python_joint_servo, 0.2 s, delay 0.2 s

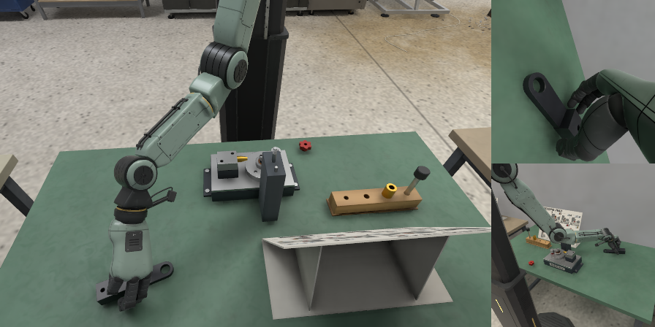R joints 41 22 58 28 -39 -82, 610 -401 25, 14 -48 -87, 96 27 1, 59, tips 20 17 149, 31 95 150, 8 95 150, -13 48 80. Torso joints 831. Base. Camera 875 -175 677, -67 11 -73, 15 99 2
arm.servo_j([0.724, 0.377, 1.010, 0.481, -0.676, -1.440])
arm.gripper.move(0.059)
arm.move_thumb(0.020, 0.017, 0.149)
arm.move_index(0.031, 0.095, 0.150)
arm.move_middle(0.008, 0.095, 0.150)
arm.move_ring(-0.013, 0.048, 0.080)
torso.move(0.831)
base.move(0.000, 0.000, 0.000)

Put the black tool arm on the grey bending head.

arm.servo_j([0.723, 0.376, 1.010, 0.480, -0.676, -1.440])
arm.gripper.move(0.044)
arm.move_thumb(0.020, 0.025, 0.149)
arm.move_index(0.031, 0.086, 0.150)
arm.move_middle(0.008, 0.086, 0.150)
